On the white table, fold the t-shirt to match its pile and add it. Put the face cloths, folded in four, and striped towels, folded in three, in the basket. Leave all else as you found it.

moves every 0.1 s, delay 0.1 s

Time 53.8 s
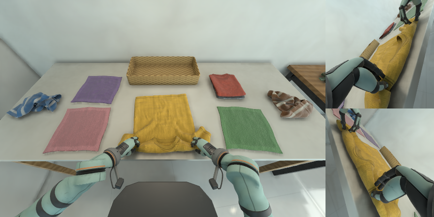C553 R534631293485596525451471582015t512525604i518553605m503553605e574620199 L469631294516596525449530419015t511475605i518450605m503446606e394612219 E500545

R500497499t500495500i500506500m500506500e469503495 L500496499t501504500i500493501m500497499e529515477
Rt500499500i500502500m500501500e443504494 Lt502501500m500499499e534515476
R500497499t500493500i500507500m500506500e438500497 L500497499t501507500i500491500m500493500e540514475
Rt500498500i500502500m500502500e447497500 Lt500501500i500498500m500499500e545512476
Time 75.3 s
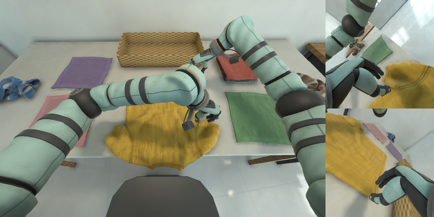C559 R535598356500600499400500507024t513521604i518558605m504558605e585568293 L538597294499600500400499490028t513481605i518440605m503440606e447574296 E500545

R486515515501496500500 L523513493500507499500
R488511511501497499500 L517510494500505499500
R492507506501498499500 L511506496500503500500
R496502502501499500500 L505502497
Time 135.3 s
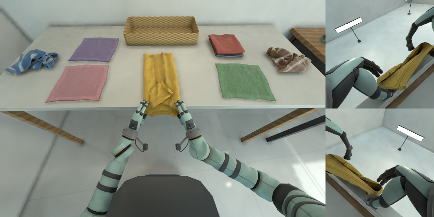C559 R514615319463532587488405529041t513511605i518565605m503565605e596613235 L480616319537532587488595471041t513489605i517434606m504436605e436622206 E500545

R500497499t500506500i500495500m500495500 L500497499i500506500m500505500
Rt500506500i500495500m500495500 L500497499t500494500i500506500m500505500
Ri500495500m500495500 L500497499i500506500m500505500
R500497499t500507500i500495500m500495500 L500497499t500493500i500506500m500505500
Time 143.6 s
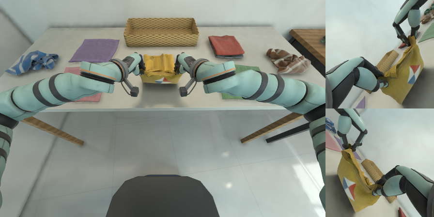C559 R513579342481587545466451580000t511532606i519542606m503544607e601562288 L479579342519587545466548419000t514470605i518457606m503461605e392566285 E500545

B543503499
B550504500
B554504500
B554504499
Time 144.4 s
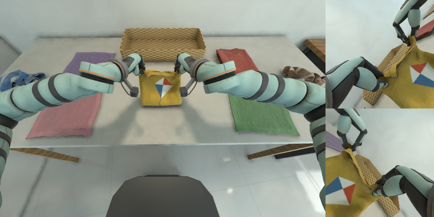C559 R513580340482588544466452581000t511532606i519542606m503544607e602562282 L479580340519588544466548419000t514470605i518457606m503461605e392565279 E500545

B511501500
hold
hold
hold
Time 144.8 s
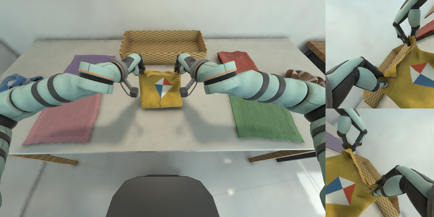C559 R513579340482588545466452580000t511532606i519542606m503544607e602562286 L479579340519588544466548419000t514470605i518457606m503461605e392565282 E500545

hold
hold
hold
hold
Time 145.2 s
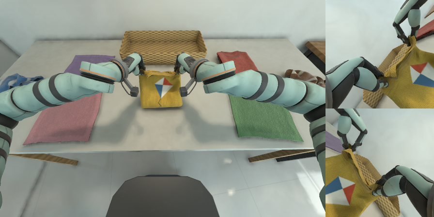C559 R513580341482588544466452581000t511532606i519542606m503544607e602562285 L479580341519588544466548419000t514470605i518457606m503461605e392565282 E500545

L500498498
hold
hold
hold
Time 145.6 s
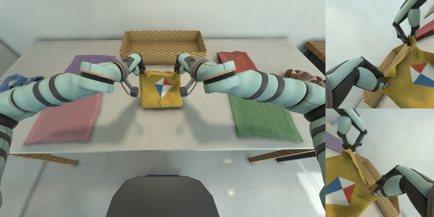C559 R513579341482588544466452581000t511532606i519542606m503544607e602562285 L479580341519588544466548419000t514470605i518457606m503461605e392565282 E500545

hold
R500499500499500500500 L500498500499500500500
R499500502497501499500 L500499502497499501500
R499501505495501498500 L500501504495499502500
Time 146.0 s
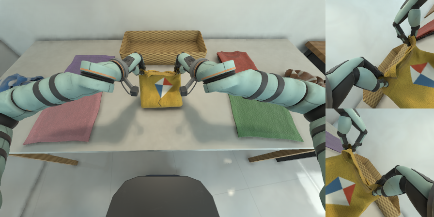C559 R513580341482588543466453581000t511532606i519542606m503544607e602562285 L479580341518588543466547418000t514470605i518457606m503461605e392565282 E500545

R499502506494501497500 L500502506493499503500
R499502508492502497500 L499502507492498503500
R499503508491502497500 L499503508492498503500
R499504508491502497500 L500504508491498503500
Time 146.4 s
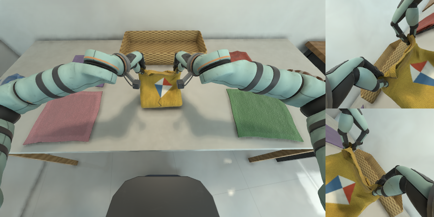C559 R512582344486593534466464587000t511532606i519542606m503544607e599559288 L478582344514593534467536413000t514470605i518457606m503461604e394562285 E500545

R499505509491502496500 L500505508491498504500
R499506509491502496500 L499506508491498504500
R499506509491502497500 L499505508491498503500
R499506509491502497500 L499506508490498503500i495534476
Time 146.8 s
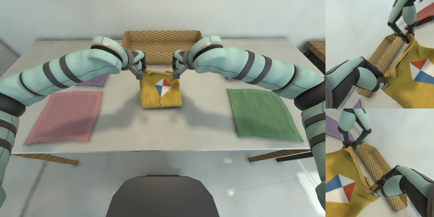C559 R512585349492598519467480592000t511532606i519542606m503544607e593556292 L478585348507598519468520407000t515470605i518457606m503461604e399559289 E500545

R499506509491502496500 L500507508490498504500
R500507509491502496500 L500507508491499504500
R499507508491502497500 L499507509491498503500m502516489
R499508508491502497500 L499507508491498503500
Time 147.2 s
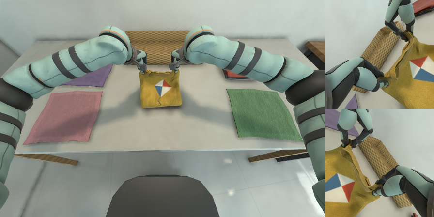C559 R512589353498600504470495595000t511532606i519542606m503544607e587554295 L478589352502600504470504405000t515470605i518457606m503461604e404557293 E500545

R500508509491502496500 L500508508491498503500
R500509509491502497500 L500509508491497503500
R499510509491503497500 L499510508491497503500
R499511508491503497500 L499510508491498503500
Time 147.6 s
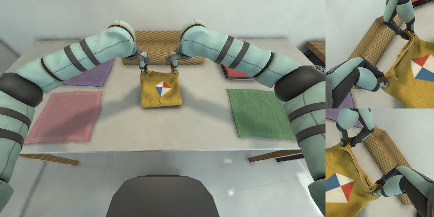C559 R511594357502599490473510596000t511532606i519542606m503544607e580554298 L478594355498599489474489404000t515470605i518457606m503462604e411556296 E500545

R500511508491503497500 L500511508491497502500
R500512508491503497500 L500512508491497502500
R500512508491502498500 L499512508492497503500
R500511507492502498500 L499511507492498503500
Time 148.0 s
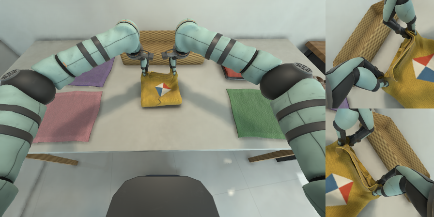C559 R511599360505597477477524594000t511532606i519542606m503544607e573554300 L477599359495597477478476405000t515470605i518457606m503462604e416557298 E500545

R500510506494502498500 L500510505493498502500
R500507504496502498500 L500507503495498501500
R500504502497501498500 L500504502497499501500
hold
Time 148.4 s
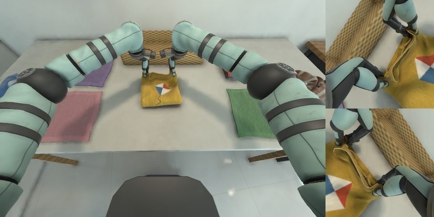C559 R511604362507594467481534592000t511532606i519542606m503544607e564555301 L477604361494594467481466408000t515470605i518457606m503462604e424557300 E500545

R501500499500500500500
R501499498
hold
L499499499
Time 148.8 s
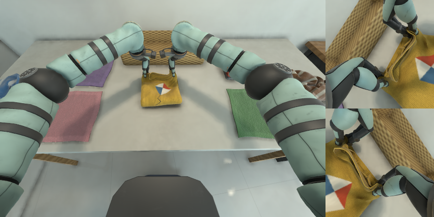C559 R511604363507594467481534592000t511532606i519542606m503544607e564555301 L477604361493594467481466408000t515470605i518457606m503462604e424557300 E500545

hold
hold
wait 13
R500500499 L500499499
R500501500 L500501500
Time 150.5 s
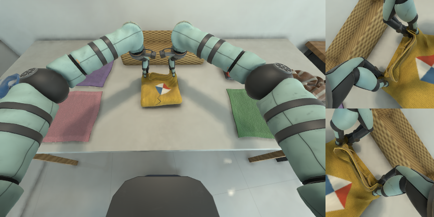C559 R511605363507594467481534592000t511533606i519542606m503544607e564556301 L477605361493594467481466408000t515470605i518457606m503462604e424557300 E500545

R501502500 L499503500
R501504500 L499504501
R501504501 L500504501
R501504501 L500504501
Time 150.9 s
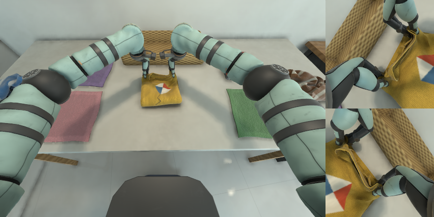C559 R511607364507594467481534592000t511533606i519542605m503544607e563557301 L477607362493594467481466408000t515470605i518457606m503462604e425559300 E500545

R500503500 L499503500
R500501499 L499502499
R501500499
hold
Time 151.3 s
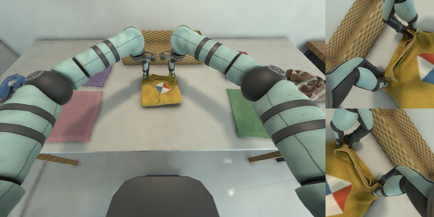C559 R511608364507594467481534592000t511533606i519542605m503544607e562557301 L477608363493594467481466408000t515470605i518457606m503462604e426559300 E500545

hold
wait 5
R500498498503499500500t510551463i495468478m502480487 L500498499503501499500t506452466i495533477m502514490
R500498497506497501500t507540477i496476486m501485491 L500497498506503499500t503462479i497524486m501508494
R501497497507497502500t503514494i499496497m501498496 L499497497507503498500t499487495i499504497m500495500
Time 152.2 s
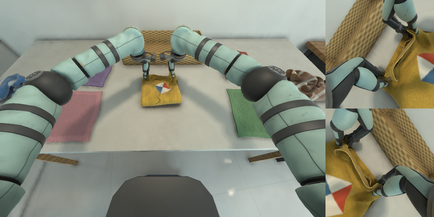C559 R511608364507595470479531593000t511533606i518542606m503544607e565558300 L477608363494595470480469407000t515470605i518457606m503462604e423560299 E500545

R501497497507497502500t502504498i499501499m500499498 L500497497507503498500t498496499i500499499m500494501
R501498497507497502500t502497498i499507499m500505498 L500497498507503498500t497503500i500493499m500489501
R500498497507497502500t502500499i499502500m500501499 L501497498507503498500t497501500i499498499m500494501
R500497498508497502500t501495499i499507500m500507499 L500497497507503498500t497506499i499493498m501490499
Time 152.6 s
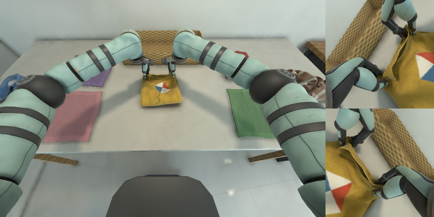C559 R511608364505598481474520595003t512531604i518547605m503547605e571559299 L477608363495598481475480405006t514470605i518451605m503452606e418562297 E500545

R500497497508496503500i500505500m500504500 L500497497507504498500t498503499i499497499m500496499
R500498497507496503500t500491500i500508500m500508500 L500497498508504498500t498509499i500494501m500494500
R500497497507497502500t500496500i500502500m500502500 L501498497507503498500t500505500i500497501m500498500
R500498497507497502500t500493500i500506500m500506500 L500497497507503498500t501508500i501492500m500493500
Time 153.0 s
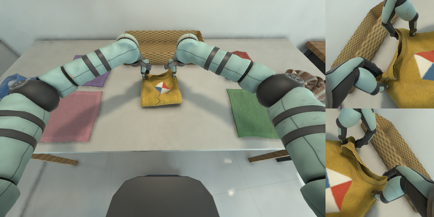C559 R511607364502600492469508595016t513525604i517554605m504554605e576561298 L477607362497600492469492405018t511476604i517446605m503445605e413564295 E500545

R500498498506497502500t500490500i500509500m500510500e507502498 L500497498507503498500t501508500i500491500m500491500
R500498498504498501500
hold
hold
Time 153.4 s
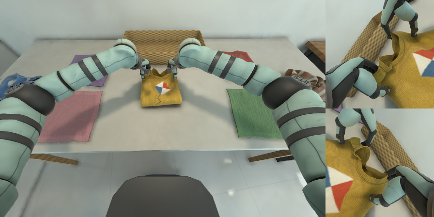C559 R511607363500600500465500594032t513517604i517562605m503562605e579562297 L478607362500600499466499406034t512483604i517437605m503437605e411565294 E500545

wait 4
R501498499
hold
hold
hold
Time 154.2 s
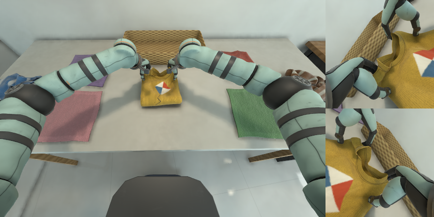C559 R511607363500600500465500594037t513515604i517564605m503564605e579562297 L478607362500600499466499406036t512485604i517436605m503436605e411565294 E500545

R500498500501500501500 L501498501501500499500
R500498503502500501500 L502498503502501499500
R500498506503499501500 L503499506503502499500
R500498509504498501500 L504499509504502499500
R500499511504497502500 L504499511505502498500
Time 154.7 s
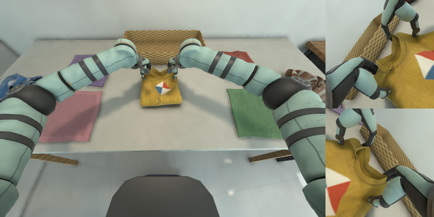C559 R511607365499600502465497594037t513515604i517564605m503564605e579562297 L478607364501600502465502406036t512485604i517436605m503436605e412566294 E500545

R500499513505497502500 L504499513506502497500
R500499515506498502500 L502499515506502498500
R500499516506499503500 L500499517506501498500
R501499517506500503500 L500499517507500497500
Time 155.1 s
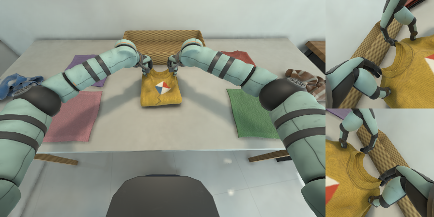C559 R511607373495599511461489591037t513515604i517564605m503564605e577564297 L480607372505599510462511408036t512485604i517436605m503436605e415568295 E500545

R500498515506500502500 L500499514507500497500
R500497508505500502500 L499497508
R501494502 L499494502502500499500
R502488499 L499488498
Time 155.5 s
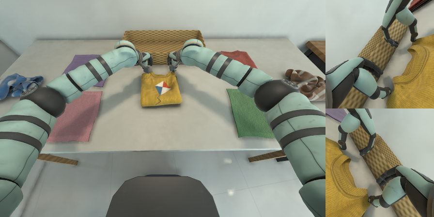C559 R511607378492598518462481590037t513515604i517564605m503564605e576565297 L480607378508598518462519409036t512485604i517436605m503436605e416569294 E500545

R502483497 L498484497501500500500e497491502
R502482496 L497481497
R503482496 L497481497
R502484497 L498484497
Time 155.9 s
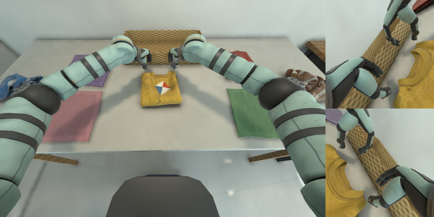C559 R512600378492598518462480590037t513515604i517564605m503564605e578562297 L479600377508598519462521410036t512485604i517436605m503436605e413564295 E500545

R501488497 L498489497
L499493497
hold
R501498499
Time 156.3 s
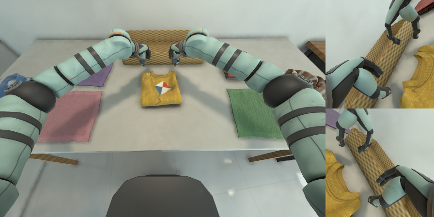C559 R512597377492598518462480590037t513515604i517564605m503564605e579560297 L478597376508598519462520410036t512485604i517436605m503436605e413563295 E500545

hold
hold
hold
R502496494500501500500 L499497494499499500500
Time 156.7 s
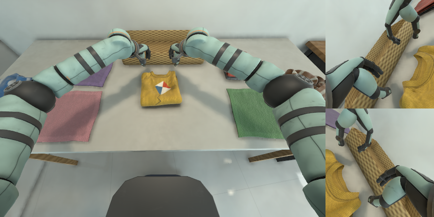C559 R512597377492598518462480590037t513515604i517564605m503564605e579560297 L478597376508598519462520410036t512485604i517436605m503436605e412563295 E500545

R505494488498501499500 L497494489498499501500
R509491482497502499500 L495491484497498502500
R511488477495503498500 L493488479495497502500
R513487473494503498500e516487496 L493487474493497502500
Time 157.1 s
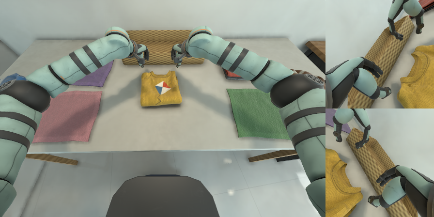C559 R516593370494599514464485592037t513515604i517564605m503564605e584558295 L476594370505599514465515408036t512485604i517436605m503436605e409561294 E500545

R514488470493503497500 L493487471493497502500
R513490468493504497500 L493489469493497503500
R510492467493504497500 L494492468492497503500
R507494467494503498500 L496494468494497502500
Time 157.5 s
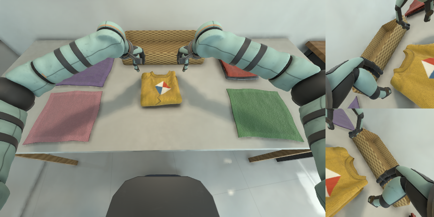C559 R521590359498600506469494595037t513515604i517564605m503564605e591554293 L473590358502600505468506405036t512485604i517436605m503436605e404558292 E500545

R505497467496502499500i500501500 L496496467496497501500i500499500
R504498466497502499500 L497498466497497501500
R503499466498503499500 L497499465499497501500t500501500
R503499466499503500500 L498499464499498500500
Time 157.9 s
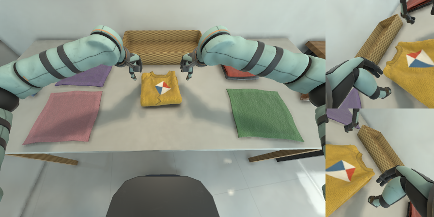C559 R523589342500600501473499596037t513514604i517564605m503564605e598550289 L471589342500600501473501404037t512485604i517436605m503436605e397554289 E500545

R502500466t500499500m500501500 L498499464499498500500m500499500
R502500465499502500500 L498500464499498500500
R502501465499503500500 L498501464499498500500
R502501465 L499501463500498500500
